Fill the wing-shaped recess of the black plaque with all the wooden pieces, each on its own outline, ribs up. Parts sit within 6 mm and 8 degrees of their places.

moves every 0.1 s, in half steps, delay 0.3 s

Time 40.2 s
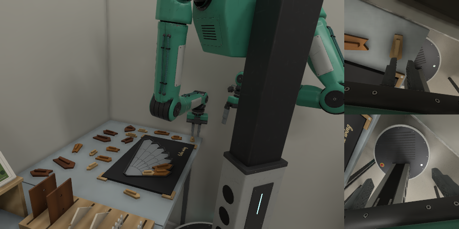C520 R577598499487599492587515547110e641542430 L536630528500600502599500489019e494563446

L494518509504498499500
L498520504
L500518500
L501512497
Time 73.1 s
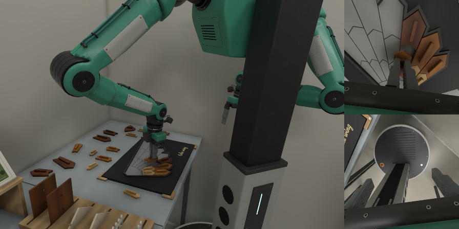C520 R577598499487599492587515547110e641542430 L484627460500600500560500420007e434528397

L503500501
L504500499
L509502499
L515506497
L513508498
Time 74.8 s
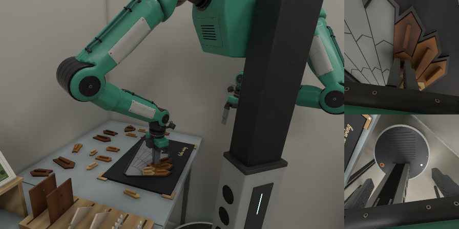C520 R577598499487599492587515547110e641542430 L487632459500600500560500420007e438531397

L504498502
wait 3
L503500501500500500510
L503500501500500500504
L501492502
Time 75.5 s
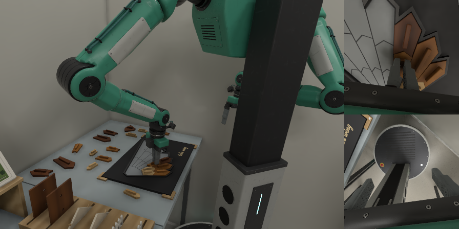C520 R577598499487599492587515547110e641542430 L487632460500600500560500420007e438532397

L500476500
L494462502
L483454504500496500500
L462462511500492500500
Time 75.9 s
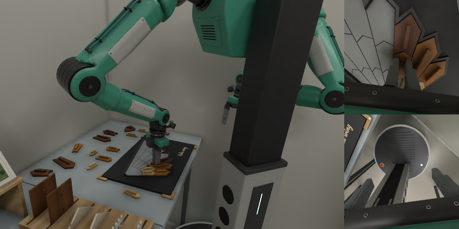C520 R577598499487599492587515547110e641542430 L487629460500600500560500420011e437531397

L437480517500486500500
L413494524500480500508
L393500527500476500500
L382498532500476500500
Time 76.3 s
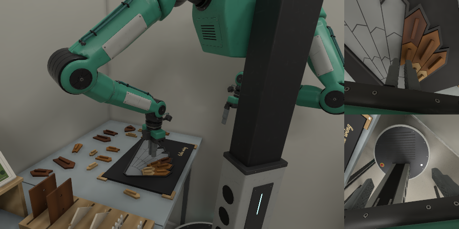C520 R577598499487599492587515547110e641542430 L480623462500600500564500423011e431524397

L381498530500476500500
L379498531500476500500
L383498529500474500500
L381496530501474502500
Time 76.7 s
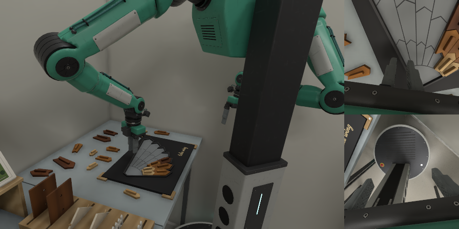C520 R577598499487599492587515547110e641542430 L452623468500600500578499437019e423516399

L384498531501476502500
L392500528500478500500
L405508524500480500500
L428516518501484502500
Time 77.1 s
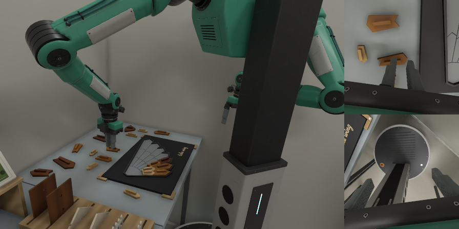C520 R577598499487599492587515547110e641542430 L430623474500600500587500451019e418511403

L453522512
L476520506498496501500
hold
L502500499
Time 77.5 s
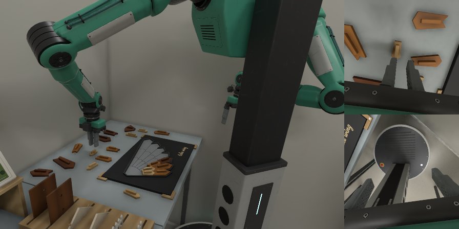C520 R577598499487599492587515547110e641542430 L413626478500600500592500461019e417513407

hold
hold
hold
L504514499501502502500
L507530500500504500500
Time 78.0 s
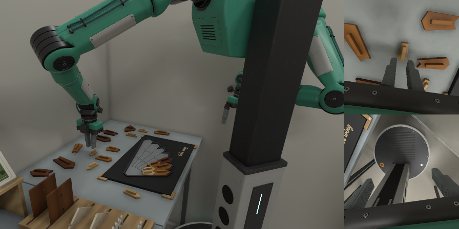C520 R577598499487599492587515547110e641542430 L412628478500600499592499462019e418514408

L507534500
L504528499
L503516498
hold
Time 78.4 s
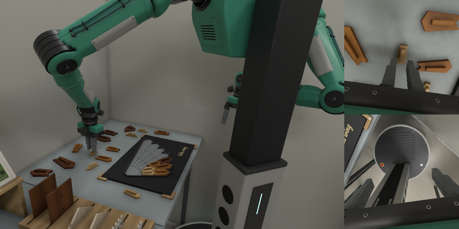C520 R577598499487599492587515547110e641542430 L412633479501600499592499460019e420518409

L502498499501500502500
L502498499501500502496
hold
hold
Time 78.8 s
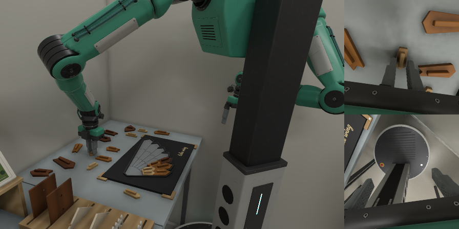C520 R577598499487599492587515547110e641542430 L413635479500600500592500460019e421520410

L502498499500500500496
hold
L502498499500500500497
hold
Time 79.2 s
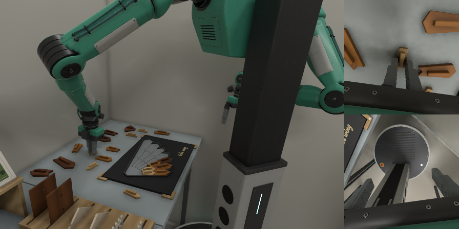C520 R577598499487599492587515547110e641542430 L413635479500600500592500460011e421520410

L503498501500500500497
hold
hold
hold
